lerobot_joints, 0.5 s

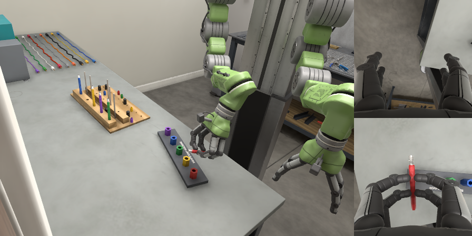R joints -45 -2 42 69 116 118 -69, 489 65 122, 41 -16 -90, -37 -93 0, 5, tips 18 -11 130, 18 10 130, -18 10 130, -18 -11 130. L joints 26 -17 77 52 122 145 -174, 451 377 176, 0 0 -100, 0 -100 0, 126, tips 18 74 147, 18 -74 147, -18 -74 147, -18 74 147. Torso joints 829. Base. Camera 1054 394 670, -67 -51 -54, -65 76 8
{"right_j1.pos": -44.5, "right_j2.pos": -2.4, "right_j3.pos": 41.5, "right_j4.pos": 68.9, "right_j5.pos": 116.5, "right_j6.pos": 118.4, "right_j7.pos": -69.0, "right_grip.pos": 4, "right_thumb_x.pos": 18.4, "right_thumb_y.pos": -11.3, "right_thumb_z.pos": 129.6, "right_index_x.pos": 18.4, "right_index_y.pos": 9.6, "right_index_z.pos": 129.7, "right_middle_x.pos": -18.4, "right_middle_y.pos": 9.8, "right_middle_z.pos": 129.8, "right_ring_x.pos": -18.4, "right_ring_y.pos": -10.9, "right_ring_z.pos": 129.7, "left_j1.pos": 25.7, "left_j2.pos": -17.3, "left_j3.pos": 77.1, "left_j4.pos": 51.7, "left_j5.pos": 121.9, "left_j6.pos": 145.3, "left_j7.pos": -173.7, "left_grip.pos": 100, "left_thumb_x.pos": 18.4, "left_thumb_y.pos": 74.0, "left_thumb_z.pos": 146.6, "left_index_x.pos": 18.4, "left_index_y.pos": -74.1, "left_index_z.pos": 146.5, "left_middle_x.pos": -18.4, "left_middle_y.pos": -74.1, "left_middle_z.pos": 146.5, "left_ring_x.pos": -18.4, "left_ring_y.pos": 74.1, "left_ring_z.pos": 146.5, "t1.pos": 828.6, "forward.pos": 0.0, "left.pos": 0.0, "turn_left.pos": 0.0}

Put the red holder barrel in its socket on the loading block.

{"right_j1.pos": -51.6, "right_j2.pos": -10.1, "right_j3.pos": 37.4, "right_j4.pos": 76.9, "right_j5.pos": 108.7, "right_j6.pos": 101.4, "right_j7.pos": -58.4, "right_grip.pos": 0, "right_thumb_x.pos": 18.4, "right_thumb_y.pos": -6.8, "right_thumb_z.pos": 126.9, "right_index_x.pos": 18.4, "right_index_y.pos": 2.0, "right_index_z.pos": 125.9, "right_middle_x.pos": -18.4, "right_middle_y.pos": 1.8, "right_middle_z.pos": 125.2, "right_ring_x.pos": -18.4, "right_ring_y.pos": -2.2, "right_ring_z.pos": 125.0, "left_j1.pos": 25.7, "left_j2.pos": -17.3, "left_j3.pos": 77.1, "left_j4.pos": 51.7, "left_j5.pos": 122.0, "left_j6.pos": 145.2, "left_j7.pos": -173.7, "left_grip.pos": 100, "left_thumb_x.pos": 18.4, "left_thumb_y.pos": 74.0, "left_thumb_z.pos": 146.6, "left_index_x.pos": 18.4, "left_index_y.pos": -74.1, "left_index_z.pos": 146.5, "left_middle_x.pos": -18.4, "left_middle_y.pos": -74.1, "left_middle_z.pos": 146.5, "left_ring_x.pos": -18.4, "left_ring_y.pos": 74.1, "left_ring_z.pos": 146.5, "t1.pos": 828.6, "forward.pos": -0.2, "left.pos": -0.1, "turn_left.pos": 0.0}
